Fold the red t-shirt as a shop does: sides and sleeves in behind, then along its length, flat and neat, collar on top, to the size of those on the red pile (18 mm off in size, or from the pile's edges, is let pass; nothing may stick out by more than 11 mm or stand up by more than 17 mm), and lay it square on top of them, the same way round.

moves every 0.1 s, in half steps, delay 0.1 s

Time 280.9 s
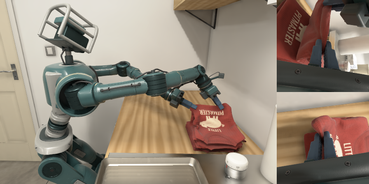C518 R604586457557580481497479402007e516541416 L572586459583535456498424435007e477549536

R501532520485500499500 L499530519502500501500
R501530520485500499500 L499530519502500501500
R500532522485500499500 L500530522504500500500
R502532522485500499500 L500530522e500512511
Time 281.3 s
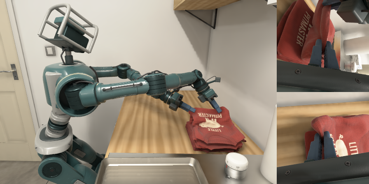C518 R604593461557578473497469405007e517544424 L572592463583536457498425433007e477553539

R503530520485500499500 L499530519503500499500
R502530518485498499500 L500528517503498499500
R500528517485498499500 L501526515
R501526515487500500500 L501524515502500501500
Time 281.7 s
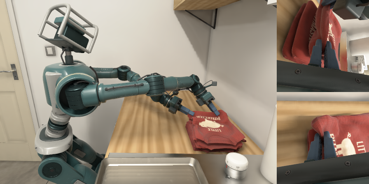C518 R604599465557574465498459409007e517548433 L573598467583536459498427432007e477557541

R503524514487500500500 L499522515502500501500
R502522511489500500500 L500520511
R500518511490500498500 L499518508503500499500
R501516509492500499500 L499516508
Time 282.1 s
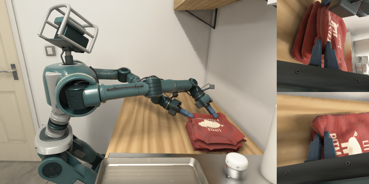C518 R604604468557571459497452413007e516553442 L573603470583537459498428431007e476561542

R502514507494498500500 L500514506
R502514507496498500500 L502512507
R502514507 L500512506502498501500
R502514507497500501500 L500512506
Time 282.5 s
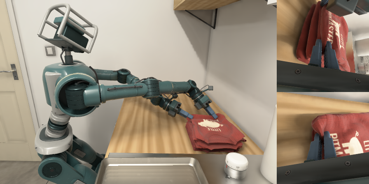C518 R604605469558569456497447415007e514556448 L573605471584536459497428430007e476563543

hold
hold
hold
hold
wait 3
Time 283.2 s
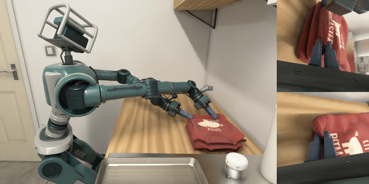C518 R604605469557568454497446416007e513557450 L573605471584536460497428430007e476564543

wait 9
R502508505 L502506505
R502504505504498501510 L502500505504500501510
R502500505 L500498504
R501498503502500501520 L499494502501500503520
R501492498 L496488499
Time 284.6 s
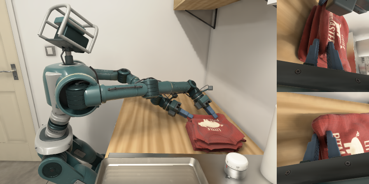C518 R604605470557568455498446416021e513557450 L573605472584537460498429430022e476563544

R498490499502500501515 L494488498502500501515
R497492501 L493490502
R495494502500500500512 L492490503500500500512
R491494507 L489490507
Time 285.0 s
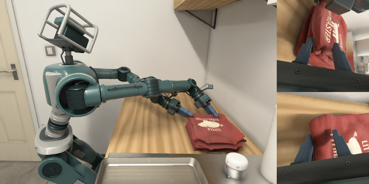C518 R604604470557569455498447415045e514555449 L572602472584538460498429429045e476560545

R489492511500500500503 L487492512e497492518
R485494516 L482492519e494490528
R481494521 L479494522e492492531
R479492526 L476492525e488490538
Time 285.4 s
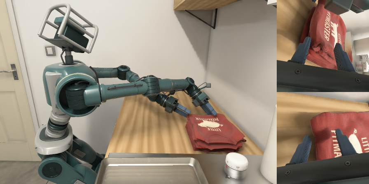C518 R601602472557569455498447415052e514553448 L568600475584538460498429429050e475558549

R479488528 L474490529500500500503e487490540
R477488528 L472488528e488492538
R478488524 L476490525e487488536
R483488517 L480486518e490488526
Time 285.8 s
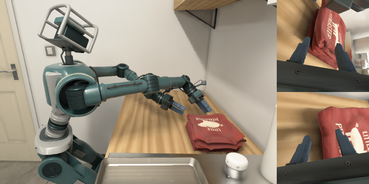C518 R597600478557569455498447415052e513551450 L563598480584537460498429429053e473556557

R487490512 L485490511
R493496506 L492496505
hold
R500500500
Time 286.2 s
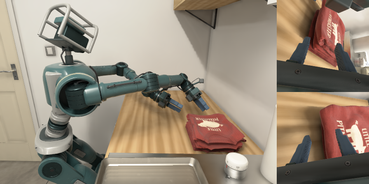C518 R595598481557569455497447415052e513550450 L560596483584538460498429429053e471555562

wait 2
R497496501 L496500500502500501500
R497490501501500503504 L492500499504500501504
R496484500505502504500 L487500500506500500500
R494482498505502504507 L485500499506500500504
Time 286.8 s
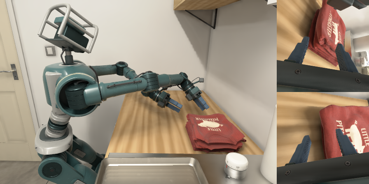C518 R594597481556570456498448415056e513549450 L559596483583539461498431428057e471554562

R493478497506504507500 L484500498506502500500
R491474495506504507505 L482498497508502501504
R490472492508504507500 L478498496510502502500
R487472489507504509505 L476500495510500502506
